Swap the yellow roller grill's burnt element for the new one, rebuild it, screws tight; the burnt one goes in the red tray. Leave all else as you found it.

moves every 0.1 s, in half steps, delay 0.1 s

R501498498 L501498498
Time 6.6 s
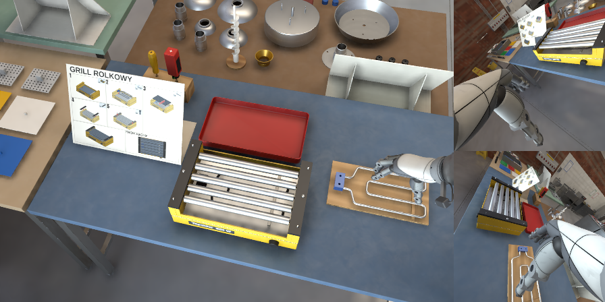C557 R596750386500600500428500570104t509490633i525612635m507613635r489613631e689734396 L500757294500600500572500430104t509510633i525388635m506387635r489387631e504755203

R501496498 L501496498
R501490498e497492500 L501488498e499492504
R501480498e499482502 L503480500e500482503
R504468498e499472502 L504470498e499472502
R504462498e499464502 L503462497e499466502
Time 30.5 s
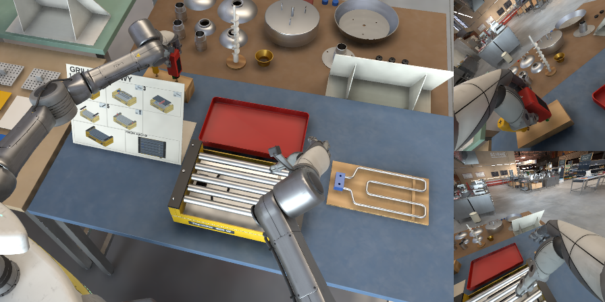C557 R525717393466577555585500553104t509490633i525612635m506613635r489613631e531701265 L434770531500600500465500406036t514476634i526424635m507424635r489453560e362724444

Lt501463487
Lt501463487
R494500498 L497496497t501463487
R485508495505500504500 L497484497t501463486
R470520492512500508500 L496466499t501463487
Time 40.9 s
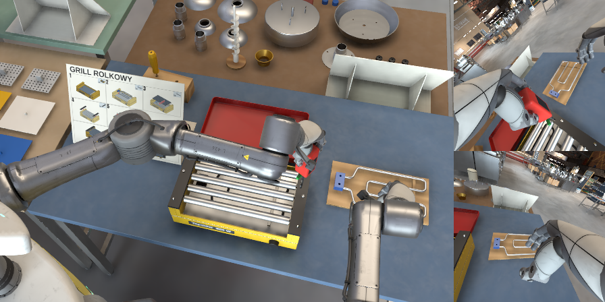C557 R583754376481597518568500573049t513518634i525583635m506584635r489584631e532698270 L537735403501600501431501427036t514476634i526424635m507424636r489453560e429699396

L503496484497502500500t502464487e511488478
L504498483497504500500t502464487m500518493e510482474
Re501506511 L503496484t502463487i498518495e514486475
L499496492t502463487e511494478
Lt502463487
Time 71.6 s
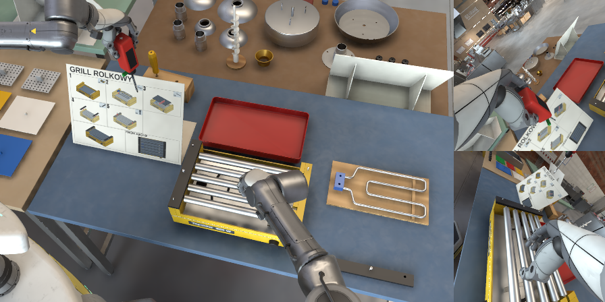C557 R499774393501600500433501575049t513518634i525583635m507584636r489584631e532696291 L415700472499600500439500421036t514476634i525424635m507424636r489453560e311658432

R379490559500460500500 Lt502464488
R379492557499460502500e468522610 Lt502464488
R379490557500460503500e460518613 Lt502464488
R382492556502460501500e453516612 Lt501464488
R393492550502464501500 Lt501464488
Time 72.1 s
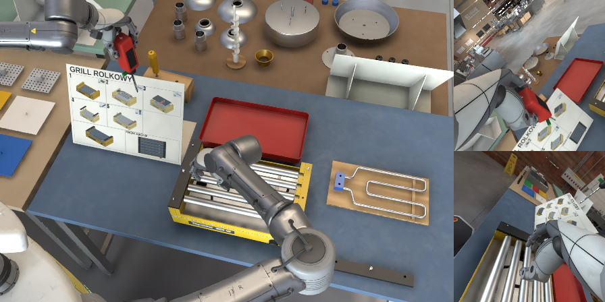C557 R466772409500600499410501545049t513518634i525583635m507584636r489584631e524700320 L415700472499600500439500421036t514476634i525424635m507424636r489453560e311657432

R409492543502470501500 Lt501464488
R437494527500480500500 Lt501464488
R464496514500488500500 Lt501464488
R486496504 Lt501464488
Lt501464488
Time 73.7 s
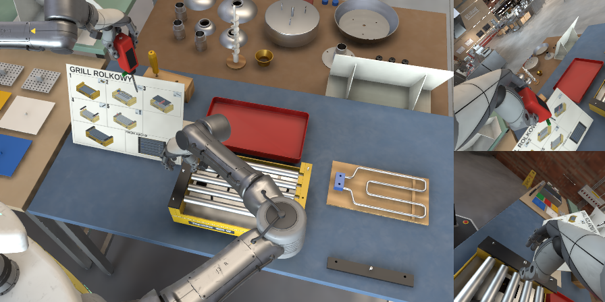C557 R448771418500600499403500525049t513518634i525583635m507584636r489584631e513704339 L415700472500600500439500421036t514476634i525424635m507424636r489453560e311658432

R523494488502510501500 L510506479500496500500t501464488
R552490479500522503500e528488458 L523518462501492498500t501464488
R583488469499534504500e542484433 L534530445501488498500t501464488
R606484460499546507500e549482413 L542540433500486500500t501464488
R620484453498552509500 L547546424500484500500t501464488
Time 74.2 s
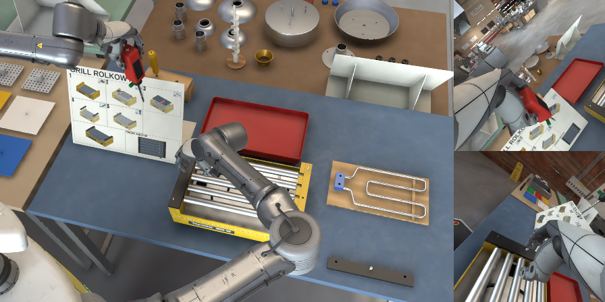C557 R462770414497600499410498544049t513518634i525583635m507584636r489584631e519701329 L420706464500600501445501417036t514476634i525424635m507424636r489453560e315658434

R624484452498554509500 L548548423500484500500t501464488e568496517
R624484452498554509500 L547548424500484500500t501464488e576494516
R624482454496554507500 L546548426500484500500t501464488e586498514
R624482454496554507500 L544550425500484500500t501464488e590504512
R624484454498556506500 L547548424500484500500t501464488e598506509
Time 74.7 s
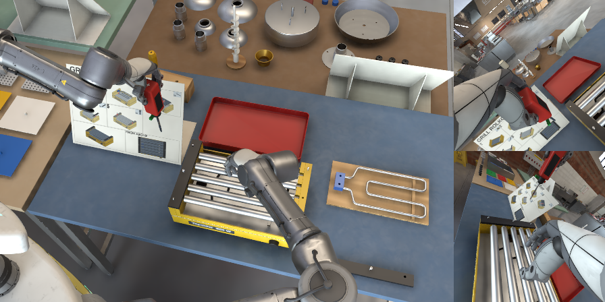C557 R495765402489599500443493582049t513518634i525583635m507584636r489584631e530695301 L433720444500600501458501409036t514476634i525424635m507424636r489453560e332657438

R623484453498556506500 L547546424500482500500t501464488e602506504
R624482452499554507500 L545546427500484500500t501464488e602508499
R624482452499554507500 L539542433500486500500t501464488e596512493
R622482455498554506500 L529532448498488499500t501464488e576512492
R620482456498556506500 L518520468498492499500t501464488
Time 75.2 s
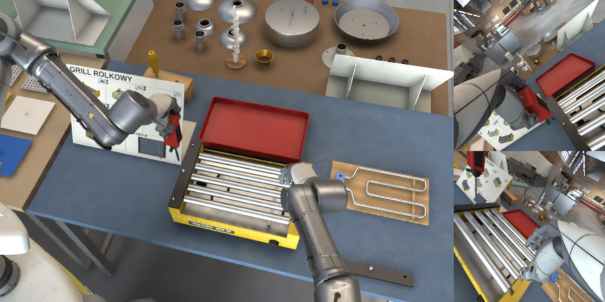C557 R529761390483598506492493599049t513518634i525583635m507584636r489584631e531689280 L446733426500600501472501404036t514476634i525424635m507424636r489453560e357659438

R617480456498554506500 L506508484t501464488
R619482455498554506500e496486478 Lt501464488
R620482456498554506500 L496498499500500500500t501464488
R623480456498556506500 Lt501464488
R613484458498552506500 Lt501464488
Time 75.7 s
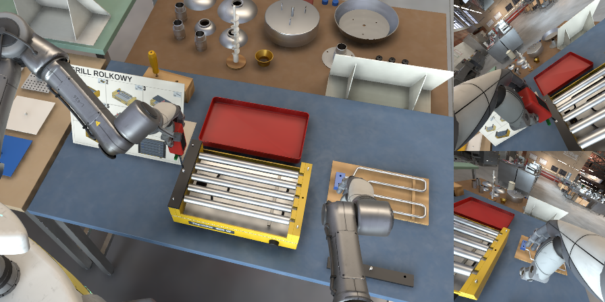C557 R563757379480597513542496591049t513518634i525583635m507584636r489584631e530685270 L448735423501600501475501403036t514476634i525424635m507424636r489453560e364660437

R602486462496546505500 Lt501464488
R576488471497536503500 Lt501464488
R546490484499524502500 Lt501464488
R521494491498512499500 Lt501464488
Lt501464488
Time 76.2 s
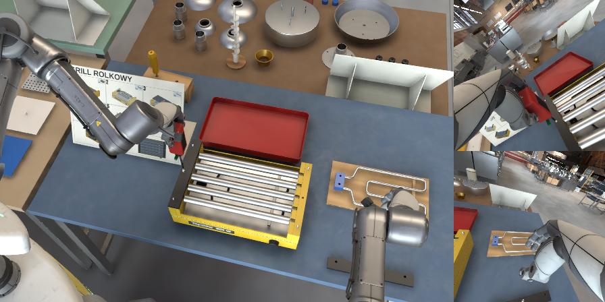C557 R585754371481596518570501572049t513518634i525583635m507584636r489584631e530685270 L448735423501600501474501403036t514476634i525424635m507424636r489453560e364660437

Lt501464488
Lt501464488
Lt501464488
Lt501464488
Lt501464488
R492496503 L494496500t501464488
Lt501464488
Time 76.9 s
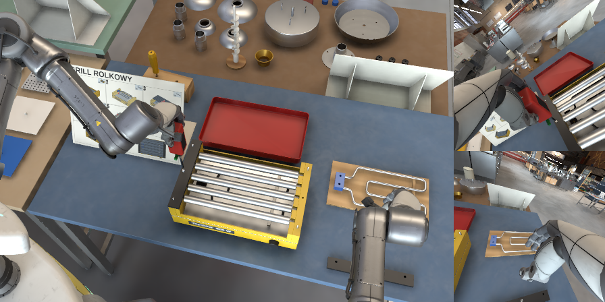C557 R585754371481597518570500571049t513518634i525583635m507584636r489584631e530685270 L448735423500600501474501403036t514476634i525424635m507424636r489453560e364660437

Lt501464488
Lt501464488
Lt501464488
Lt501464488
Lt501464488
Lt501464488
Lt501464488
Lt501464488
Lt501464488
L497502500t501464488
L497510500498498499500t501464488
L494512500t501464488
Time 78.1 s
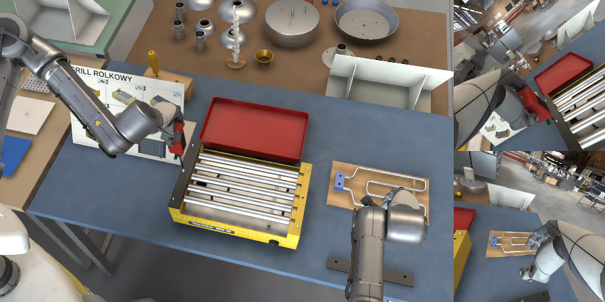C557 R584754372481597518570500571049t513518634i525583635m507584636r489584631e530685270 L448735423501600501474501403036t514476634i525424635m507424636r489453560e364660438

L494512500t501464488
L497510500t501464488
L498510499t501464488
L496512499t501464488
L496516499t501464488
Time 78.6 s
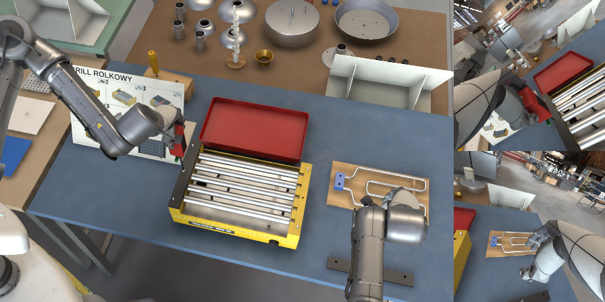C557 R584754372482597518570500571049t513518634i525583635m507584636r489584631e530685270 L448738423501600500475501403036t514476634i525424635m507424635r489453560e364662438

Lt501463487m500518493
L496516502t501463487i498519494
Lt501463487
Lt504462487m498519493
Lt504462487
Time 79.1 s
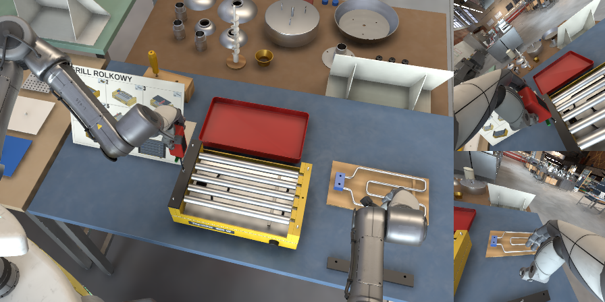C557 R584754372482597518570500571049t513518634i525583635m507584636r489584631e530685270 L448739423501600501475501403036t514476634i526425635m508424635r489453560e364663439

Lt504462487
Lt504462487
Lt504462487
Lt504462487
L494514500t504462487
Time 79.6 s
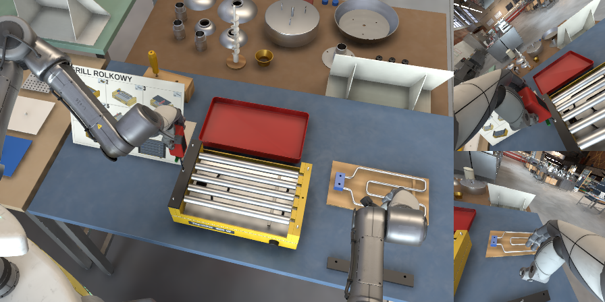C557 R584754372482597518570500571049t513518634i525583635m507584636r489584631e530685270 L448739423501600500475501403036t514476634i526425635m507424635r489453560e364663439

Lt504462487
Lt504462487
Lt504462487
Lt504462487
Lt504462487
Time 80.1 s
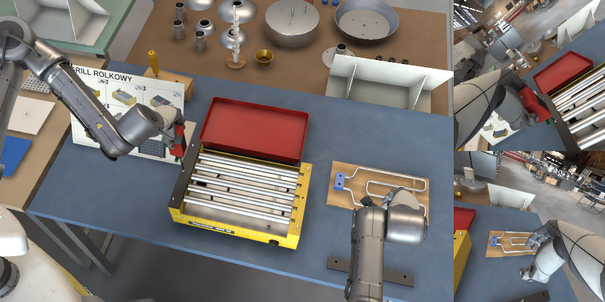C557 R584754372482597518570500571049t513518634i525583635m507584636r489584631e530685270 L448739423501600500475501403036t514476634i526425635m507424635r489453560e364663439

L496512499t504462487
Lt504462487
Lt504462487
Lt504462487
Lt504462487
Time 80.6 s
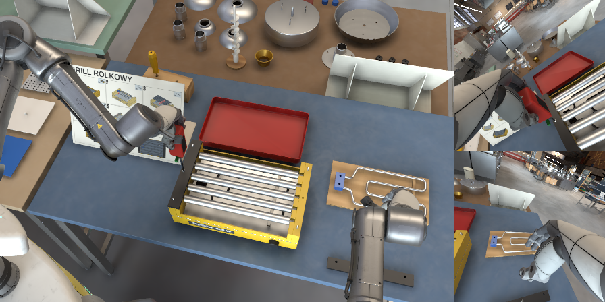C557 R584754372482597518570500571049t513518634i525583635m507584636r489584631e530685270 L448739423501600500475501403036t514476634i526425635m507424635r489453560e364663439

Lt504462487
Lt504462487
L494510500t504462487
Lt504462487
Lt504462487
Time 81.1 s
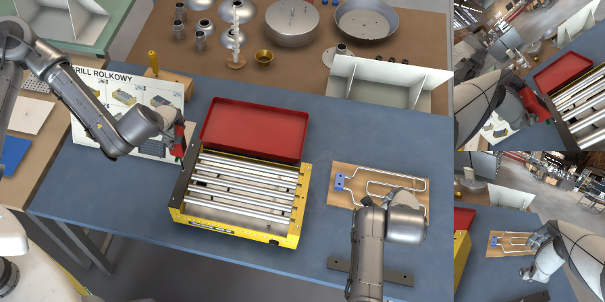C557 R584754372482597518570500571049t513518634i525583635m507584636r489584631e530685270 L448739423501600500475501403036t514476634i526425635m507424635r489453560e364663439

Lt504462487
Lt504462487
Lt504462487
Lt504462487
Lt504462487
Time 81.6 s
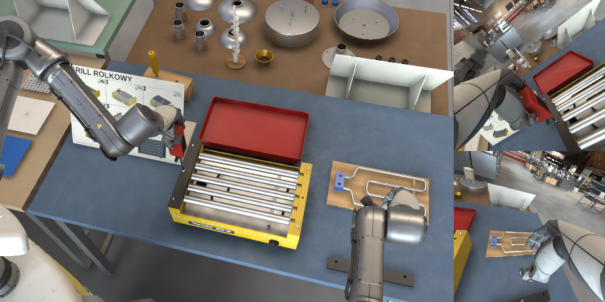C557 R584754372482597518570500571049t513518634i525583635m507584636r489584631e530685270 L448739423501600500475501403036t514476634i526425635m507424635r489453560e364663439

Lt504462487
Lt504462487
Lt504462487
Lt504462487
Lt504462487
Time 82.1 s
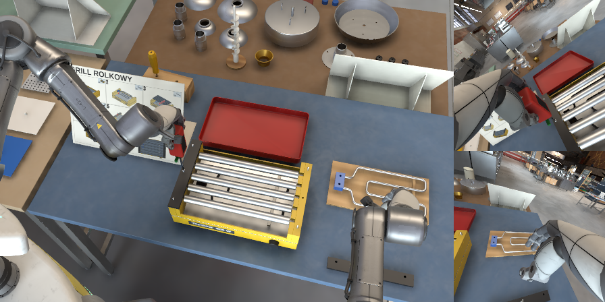C557 R584754372482597518570500571049t513518634i525583635m507584636r489584631e530685270 L448739423501600500475501403036t514476634i526425635m507424635r489453560e364663439

Lt504462487
Lt504462487
R486500504500496500500e501496508 L497502500t504462487
R474500509500490497500 L497490500t504462487
R446502519501478496500 L494472500t504462487
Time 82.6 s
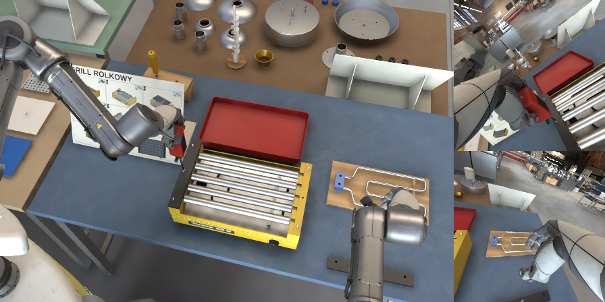C557 R584754372481597518569500572049t513518634i525583635m507584636r489584631e530685270 L448738423501600500475500403036t514476634i526425635m507424635r489453560e364662438

R415506527501464496500 L494452500t504462487
R392508533502454494500 L487444512500504500500t504462487e473472492
R378510540504448493500 L472448532500508500500t504462487e448478499
R371514544501446493500 L458450554500514500500t504462487i498518495e424488505
R369514547501444493500 L451452571500518500500t504462487e408496508
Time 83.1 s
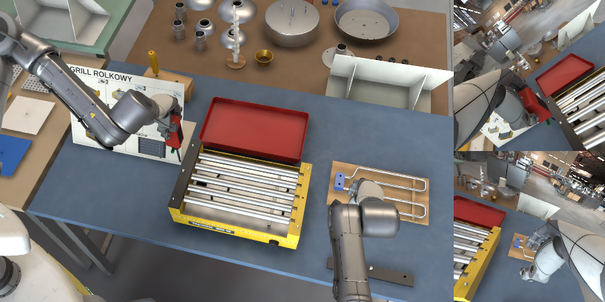C557 R562757379482597513542496591049t513518634i525583635m507584636r489584631e530685269 L445728426501600500473500404036t514476634i526425635m507424635r489453560e357657437

R369514547502444494500 L447450579500518500500t504462487e404500504
R370514546502444494500 L446450578500518500500t504462487e406504498
R371514544502444494500 L446448575501518498500t504462487e410504494
R370514543502444494500 L446448575501518498500t504462487e417508492
R370514543504444493500 L447448576500518500500t504462487e428506488
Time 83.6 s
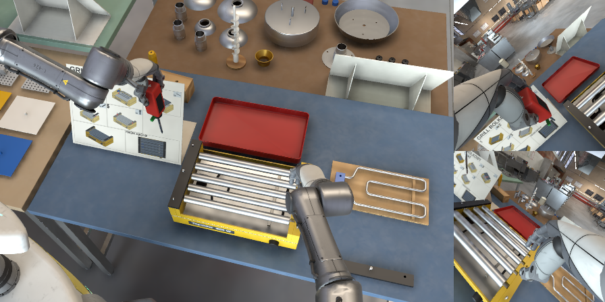C557 R528761391484599505491493599049t513518634i525583635m507584636r489584631e531688279 L432716446500600500457500410036t514476634i526425635m507424635r489453560e331656437

R368516545502444491500e497524582 L446450578500518500500t504462487e438506486
R371514544501444493500e494524590 L448448574503516500500t504462487e445504487
R371512544502444494500e488526596 L452452567503516500500t504463487e458504490
R371514542502444494500e482530601 L464462551500514500500t504463487e474504493
R374514541502446494500e473530607 L475474531500508500500t504462487e487504497
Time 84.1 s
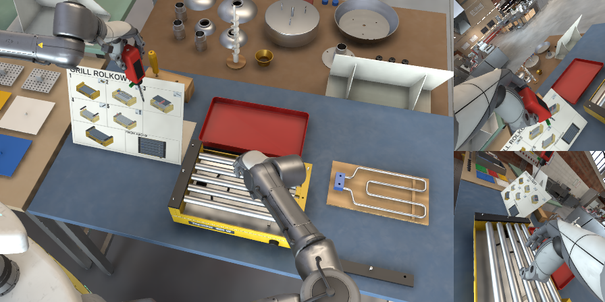C557 R494765403490600501442494582049t513518634i525583635m507584636r489584631e530694300 L418703467500600500442500418036t514476634i526425635m507424635r489453560e314657433

R374514541502446494500e465530610 L487484515t504462487e497502500
R374512541504446493500e454530614 Lt504462487e504500501
R382512538504450493500e451528606 Lt504462487
R392512533502454494500e447524597 Lt504463487
R419508523501464496500 L501494496500502500500t504463487
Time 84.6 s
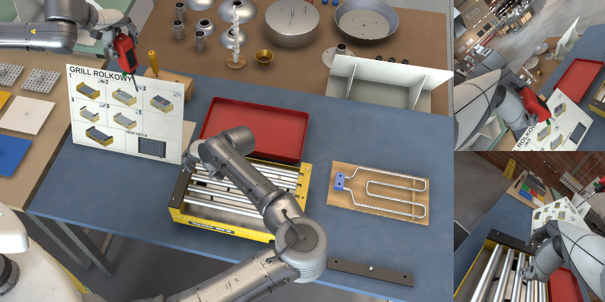C557 R461770414497600499410498543049t513518634i525583635m507584636r489584631e520700328 L415700472500600500440500420036t514476634i526425635m507424635r489453560e311658432

R447504512501476496500 Lt504463487
R475500505501490498500 Lt504462487
Lt504462487
Lt504462487
Lt504463487
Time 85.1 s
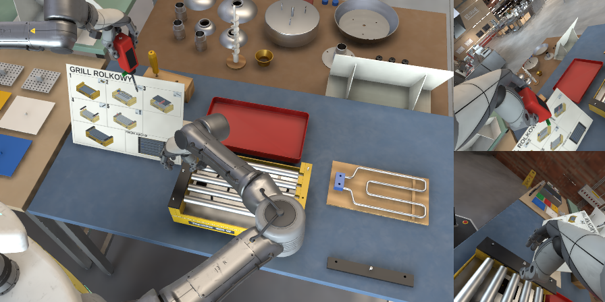C557 R448771418500600499403500525049t513518634i525583635m507584636r489584631e513703339 L415700472500600500439500421036t514476634i526425635m507424635r489453560e311658432

Lt504463487
Lt504463487
Lt504462487
R504498495 L501496493t504462487
R505498494 L502496491t504462487
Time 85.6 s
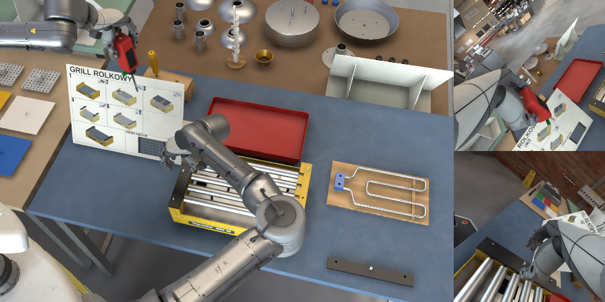C557 R448771419500600500403500526049t513518634i525583635m507584636r489584631e513703339 L415700472500600500439500421036t514476634i526425635m507424635r489453560e311658432

Lt504463487
Lt504463487
Lt504463487
L501496496t504462487
R512498492500504500500 L505500488500498500500t504462487
R529496485500512503500 L513508479500496500500t504462487
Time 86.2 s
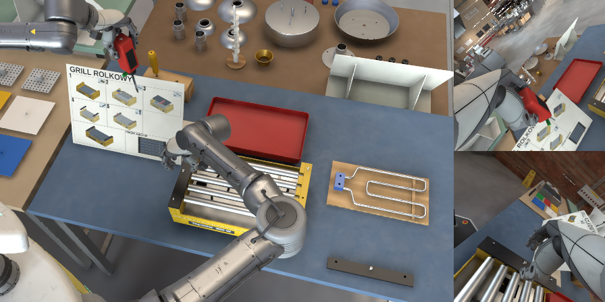C557 R448771418500600500403500526049t513518634i525583635m507584636r489584631e513703339 L415700471500600500439500421036t514476634i526425635m507424635r489453560e311658432

R559490475499526504500 L524522460502492501500t504463487
R585486466499536504500e543484429 L537532442502488501500t504463487
R610484458499546507500e549480410 L546540429500484500500t504463487
R622484455499552507500e546480402 L547546424500484500500t504462487
R624484454498554509500e538478398 L544550425500484500500t504462487
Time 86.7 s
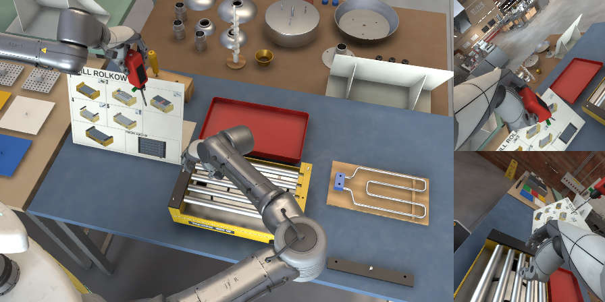C557 R466769412496600499413497550049t513518634i525583635m507584636r489584631e523699323 L423708461500600500446500416036t514476634i526425635m507424635r489453560e318658435

R623484453498554509500 L544550425500484500500t504463487
R623482453496554507500 L546546426498484499500t504463487
R624484452498554506500 L546548426498482499500t504463487e593500509
R623484453499556507500 L546548426500482500500t504463487
R623482453499556507500e505478427 L546546426500484500500t504462487
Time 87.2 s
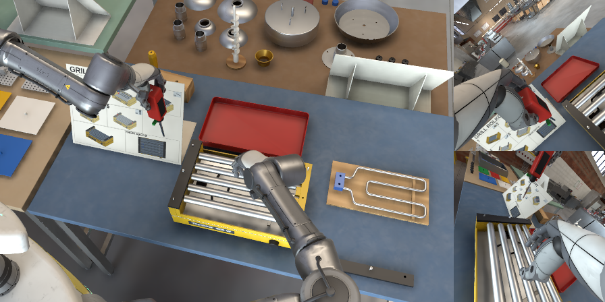C557 R500765401488599501449493586049t513518634i525583635m507584636r489584631e531693295 L435722441500600500461500408036t514476634i526425635m507424635r489453560e338658438

R623482453498554506500e500476439 L543544429500486500500t504463487
R624482454498554506500e498478445 L537542436500486500500t504463487
R622482455496554507500 L525530453500488500500t504463487
R622482455498554506500 L515516471t504463487
R619484455498556506500 L505506485498498499500t504463487
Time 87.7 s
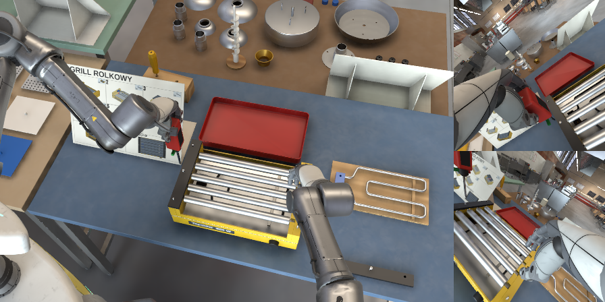C557 R534760389482598507499493600049t513518634i525583635m507584636r489584631e531687277 L447734424500600501473501404036t514476634i526425635m507424635r489453560e361659438

R619482455498556506500 Lt504463487
R620480456498554506500e496490486 Lt504463487
R620482456498554506500e498490499 L496498499500500500500t504463487
R609484460498550506500 L497498500t504463487
R598486463497544503500 Lt504463487
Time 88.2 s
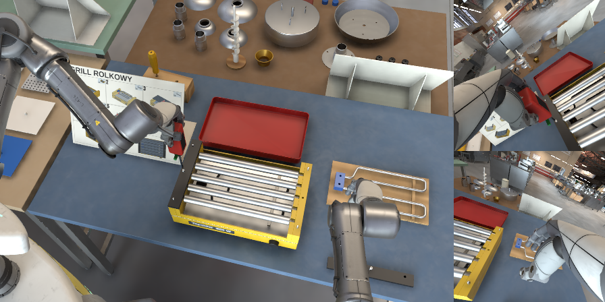C557 R567756377480597514549497587049t513518634i525583635m507584636r489584631e530685269 L448735422501600500475500403036t514476634i526425635m507424635r489453560e364660438

R570488474499532502500 Lt504463487
R542490486499522502500 Lt504463487
R517494493 Lt504463487
L496496499t504463487
Lt504463487
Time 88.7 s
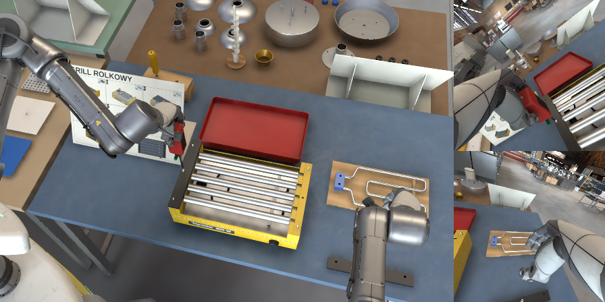C557 R585754371481596518570501571049t513518634i525583635m507584636r489584631e530685270 L448735423501600500474500403036t514476634i526425635m507424635r489453560e364660438

Lt504463487
Lt504463487
Lt504463487
R493496502 Lt504463487
R492496503 L494496500t504463487
R493496502 Lt504463487
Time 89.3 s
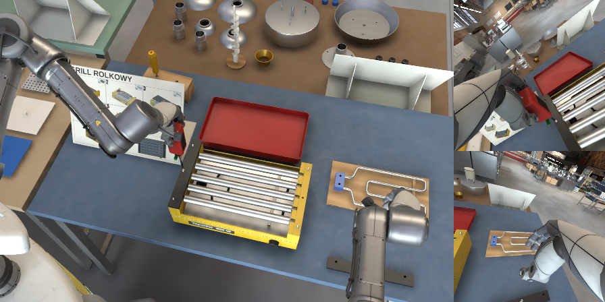C557 R585754371481597518570500572049t513518634i525583635m507584636r489584631e530685270 L448735423501600500474500403036t514476634i526425635m507424635r489453560e364660438

L496496502t504463487
Lt504463487
Lt504463487
Lt504463487
Lt504463487
Lt504463487
Lt504463487
Lt504463487
L496498499t504463487
L496504499t504463487
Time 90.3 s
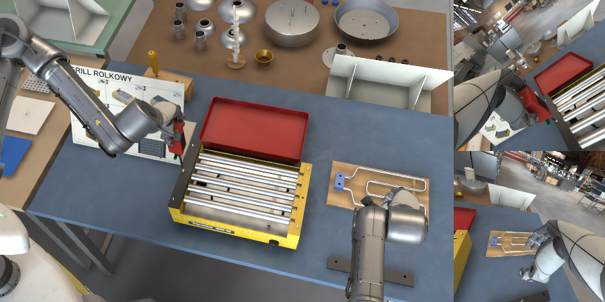C557 R584754372481597518570500572049t513518634i525583635m507584636r489584631e530685270 L448735423501600500474500403036t514476634i526425635m507424635r489453560e363660438

L494510500t504463487
L494512500498498499500t504463487
L497512500t504463487
L497510500t504463487
L496510499t504463487
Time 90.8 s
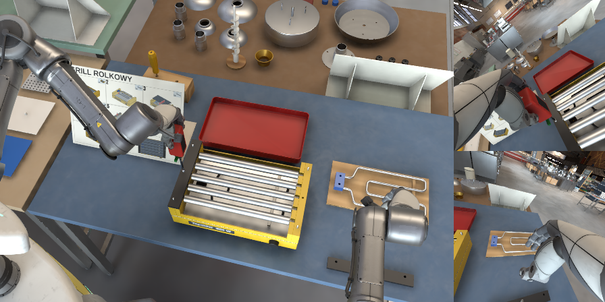C557 R584754372481597518570500572049t513518634i525583635m507584636r489584631e530685270 L447738423501600500475500403036t514476634i526425635m507424635r489453560e364662439

L496512499t504462487
L496516499t504462487
L497516500500500500500t504462487
Lt504462487
Lt504462486
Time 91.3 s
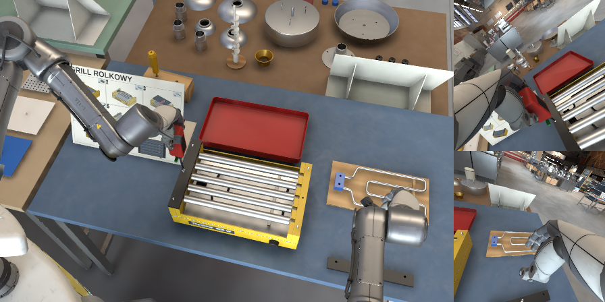C557 R584754371481597518570500572049t513518634i525583635m507584636r489584631e530685270 L448739423502600500475501403036t514476634i526425635m507424635r489453560e364663439

Lt504462487
Lt504462487
L494514500t504462487
Lt504462487
Lt504462487
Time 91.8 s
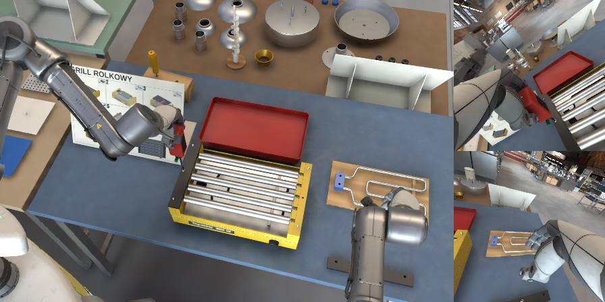C557 R584754371481597518570500572049t513518634i525583635m507584636r489584631e530685270 L448739423502600500475501403036t514476634i526425635m507424635r489453560e364663439

Lt504462487
Lt504462487
Lt504462487
L496512499t504462487
Lt504462487
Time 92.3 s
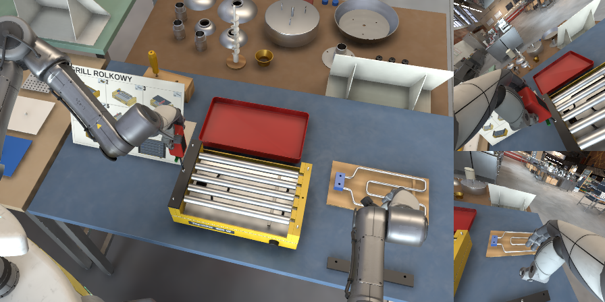C557 R584754371481597518570500572049t513518634i525583635m507584636r489584631e530685270 L448739423502600500475501403036t514476634i526425635m507424635r489453560e364663439

Lt504462487
Lt504462487
Lt504462487
Lt504462487
Lt504462487
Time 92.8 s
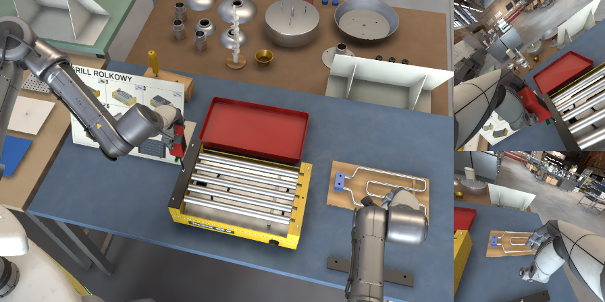C557 R584754372481597518570500572049t513518634i525583635m507584636r489584631e530685270 L448739423502600500475501403036t514476634i526425635m507424635r489453560e364663439

Lt504462487
L494510500t504462487
Lt504462487
Lt504462487
Lt504462487
